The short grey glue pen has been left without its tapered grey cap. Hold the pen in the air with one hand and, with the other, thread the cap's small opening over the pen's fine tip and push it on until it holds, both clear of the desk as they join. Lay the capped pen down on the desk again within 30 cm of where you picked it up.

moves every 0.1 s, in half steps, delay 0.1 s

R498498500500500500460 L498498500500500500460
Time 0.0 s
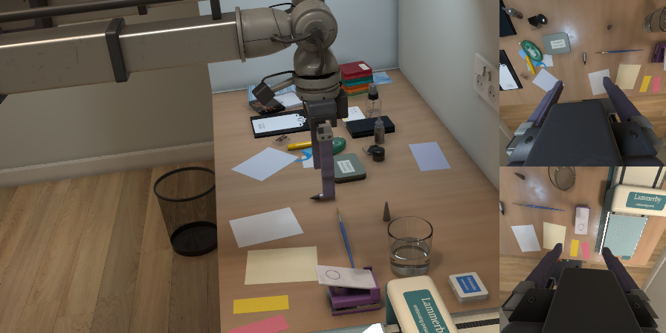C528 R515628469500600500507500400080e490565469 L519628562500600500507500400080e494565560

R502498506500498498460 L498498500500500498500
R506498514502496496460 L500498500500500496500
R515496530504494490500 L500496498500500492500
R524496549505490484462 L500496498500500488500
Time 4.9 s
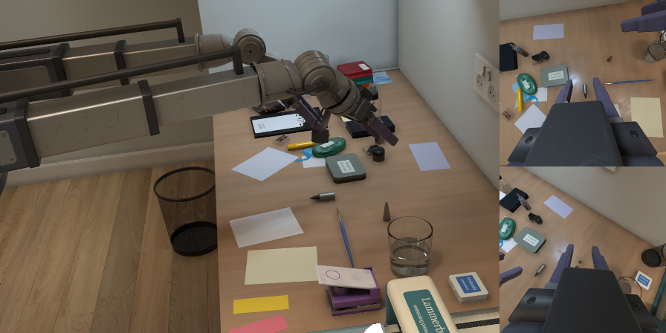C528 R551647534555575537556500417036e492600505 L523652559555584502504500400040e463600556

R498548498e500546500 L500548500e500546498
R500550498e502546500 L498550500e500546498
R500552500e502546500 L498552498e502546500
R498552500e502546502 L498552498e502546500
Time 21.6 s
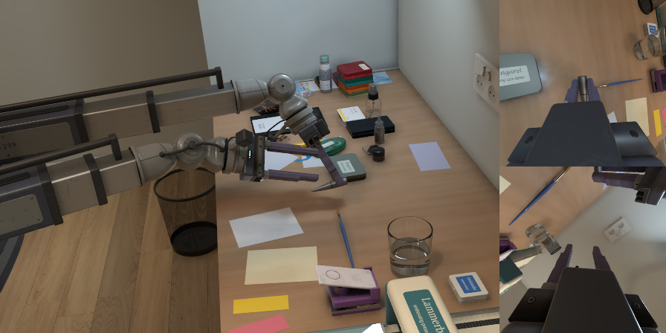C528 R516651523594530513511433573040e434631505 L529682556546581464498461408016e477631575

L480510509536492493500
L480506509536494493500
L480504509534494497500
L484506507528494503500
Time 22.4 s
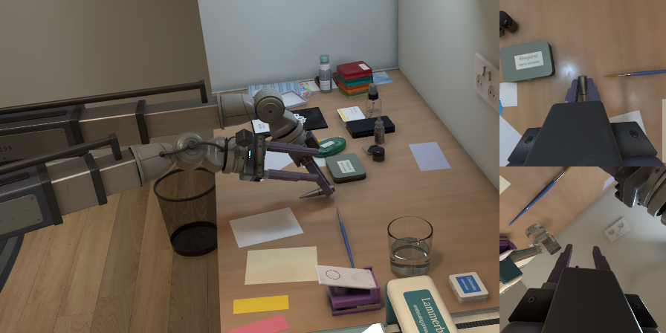C528 R516650523594530513511433573040e434631505 L523688559543590501504500400016e470631557

L498516500499500524500
L498510500499500516500
L498504500500500510500
L498500498500500506500
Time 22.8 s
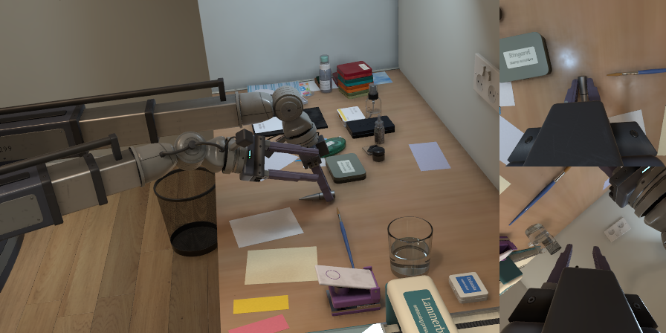C528 R516651523594530513511433573040e434631505 L523692560529596501504500400016e479631557

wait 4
L498498500500500500524
hold
hold
L500498500
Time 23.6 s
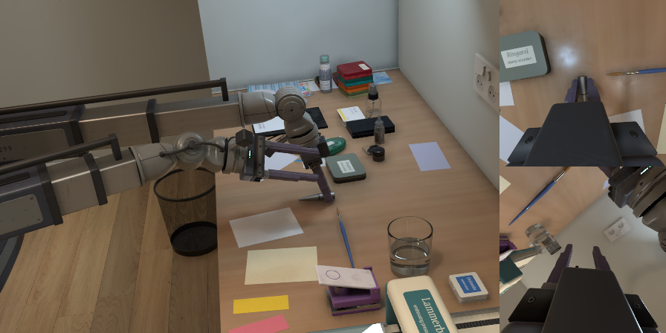C528 R516650523594530513511433573040e434631505 L522692559527596501504500400016e480631557

hold
hold
hold
hold
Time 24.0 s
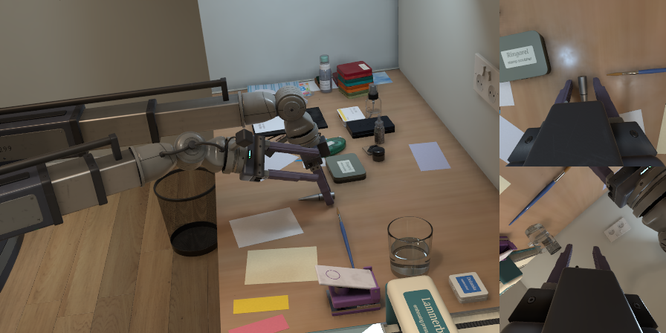C528 R516650523594530513511433573040e434631505 L522692559527596501504500400040e481631557

hold
L500494500500500496500
L500492500500500490500
L500484500501500480500
L500476500501500472500
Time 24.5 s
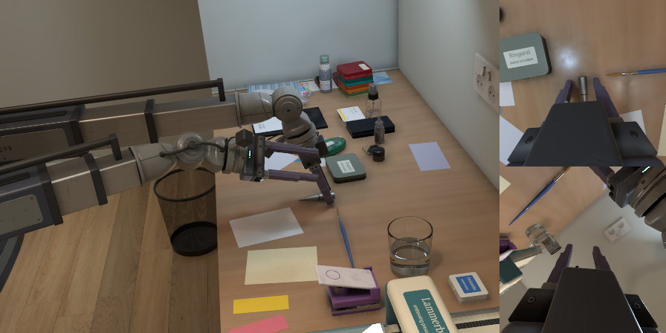C528 R516650523594530513511433573040e434631505 L523691559531595501504500400040e479631557

L500468500501500468500
L500464500501500466500
L500458500501500464500
L500454500501500464500
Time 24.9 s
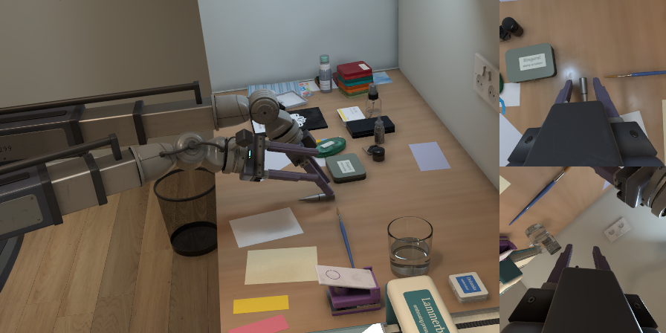C528 R516650523594530513511433573040e434631505 L523685559552585502504500400040e467631557

L502452500501500466500
L502454500501500468500
L500462498501500476500
L500474498500500486500
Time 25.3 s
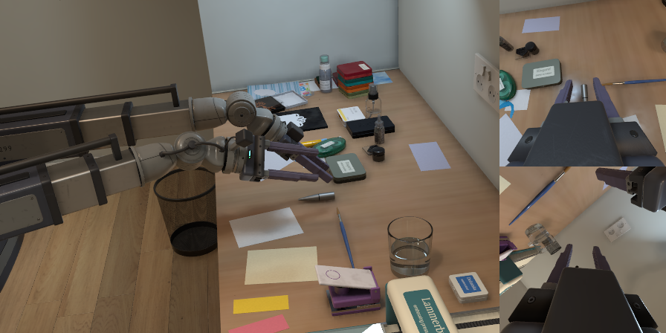C528 R516650523594530513511433573040e434631505 L523676560571571503504500400040e455631556

L500486500500500492500
R500498498 L500494500
hold
hold
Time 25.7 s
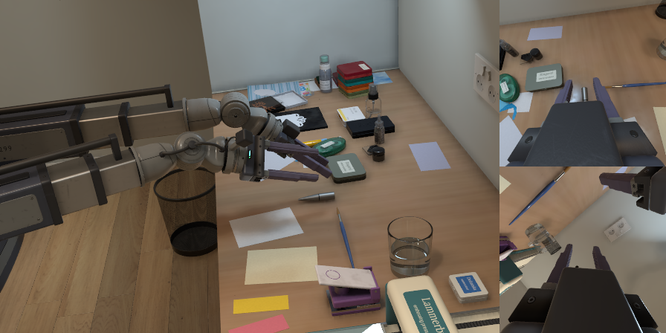C528 R516650523594530513511433573040e434631505 L523674559574567503504500400040e452631556

hold
hold
hold
hold
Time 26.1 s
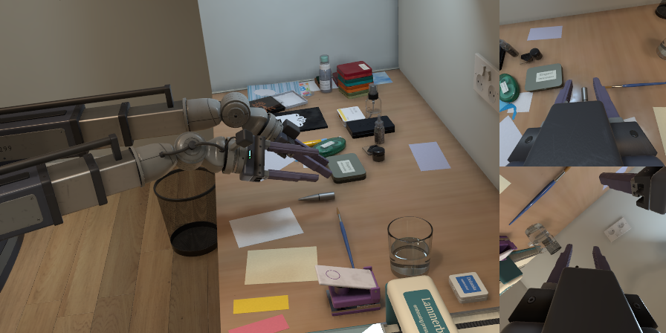C528 R516650523594530513511433573040e434631505 L523674559574567503504500400040e452631556

hold
hold
hold
hold
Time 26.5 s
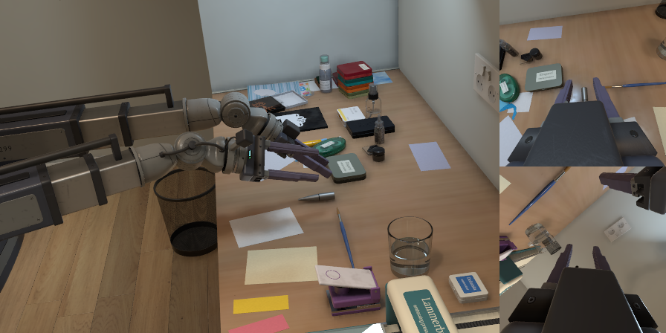C528 R516650523594530513511433573040e434631505 L523674559574567503504500400040e452631556

done
